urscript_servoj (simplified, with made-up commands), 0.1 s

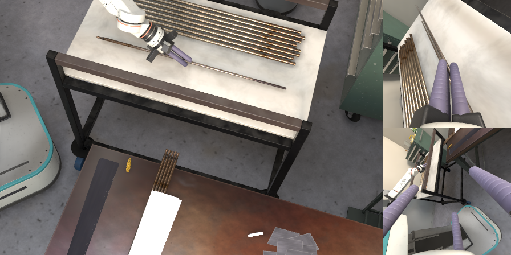R joints 117 82 48 141 127 27 -63, 415 -81 994, 17 89 -43, 97 -22 -8, 116. L joints 112 135 49 113 7 41 22, 346 771 794, 57 56 -60, 40 -83 -40, 11. Torso joints 716. Camera 1229 244 2278, -39 25 -89, 47 88 4
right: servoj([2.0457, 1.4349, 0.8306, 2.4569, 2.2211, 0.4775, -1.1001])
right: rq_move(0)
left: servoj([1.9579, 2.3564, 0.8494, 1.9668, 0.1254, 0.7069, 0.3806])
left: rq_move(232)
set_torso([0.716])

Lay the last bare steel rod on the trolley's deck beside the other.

right: servoj([2.0445, 1.4364, 0.8306, 2.4571, 2.2225, 0.4778, -1.1034])
left: servoj([2.0289, 2.3668, 0.7564, 1.9100, 0.0656, 0.6648, 0.4103])
left: rq_move(255)
